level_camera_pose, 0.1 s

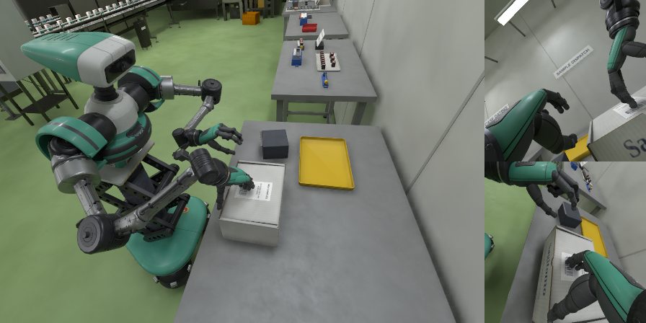R -78 550 443, -7 99 -7, 59 10 80, 96, tips 15 -9 124, 21 102 125, 4 102 125, -13 103 122, -28 102 104. L -66 511 630, 85 48 -21, -46 88 12, 50, tips 15 -14 124, 24 -79 125, 6 -80 125, -10 -40 66, -21 -38 59. Base. Camera 684, -5 68 73, 100 8 0
R480638361493599493559510580096t500500500i500500500m500500500r500500500l500500500 L483628407585548479454588512050t500500500i500500500m500500500r500500500l500500500 B500500500

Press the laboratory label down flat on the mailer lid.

R485636360493599492559511580095t499501500i500501500m501500500r500500499 L485627414584550479452587513050
